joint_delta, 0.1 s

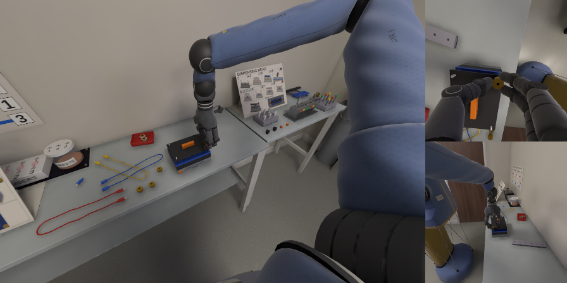R joints 123 43 -119 125 -72 16 -21, 627 -221 121, 0 -1 -100, -98 -17 0, 13, tips 0 -18 176, 15 16 178, -15 19 178. Torso joints 618. Base. Camera 133 -39 591, 69 -29 -66, -39 -92 0

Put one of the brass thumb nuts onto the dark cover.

R493503508499494499727488t500509497i500493497m500492498 T501 B500500500
